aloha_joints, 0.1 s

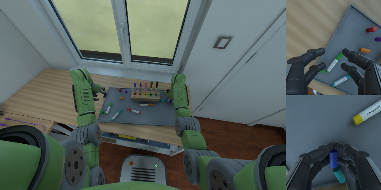R joints 0 16 40 45 136 126 -30, 594 -195 27, 0 0 -100, -97 25 0, 0, tips 19 -6 147, 18 8 147, -18 16 147, -18 -17 146. L joints 23 -16 86 42 140 127 -126, 524 360 139, 21 0 -98, 49 -87 11, 35, tips 18 25 147, 18 -25 147, -18 -25 147, -18 25 147. Torso joints 636. Base. Camera 108 6 734, 60 4 -80, 7 -100 0
[0.394, -0.271, 1.509, 0.737, 2.439, 2.214, -2.204, 0.27, 0.018, 0.025, 0.147, 0.018, -0.025, 0.147, -0.018, -0.025, 0.147, -0.018, 0.025, 0.147, -0.002, 0.280, 0.697, 0.790, 2.368, 2.202, -0.526, 0.00, 0.019, -0.006, 0.147, 0.018, 0.008, 0.147, -0.018, 0.016, 0.147, -0.018, -0.017, 0.146, 0.636, 0.000, 0.000, 0.000]

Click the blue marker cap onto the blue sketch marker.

[0.394, -0.271, 1.509, 0.737, 2.439, 2.214, -2.204, 0.28, 0.018, 0.025, 0.147, 0.018, -0.025, 0.147, -0.018, -0.026, 0.146, -0.018, 0.025, 0.147, -0.003, 0.281, 0.695, 0.790, 2.369, 2.198, -0.523, 0.00, 0.019, -0.005, 0.146, 0.018, 0.005, 0.145, -0.018, 0.011, 0.145, -0.018, -0.013, 0.145, 0.636, 0.000, 0.000, 0.000]
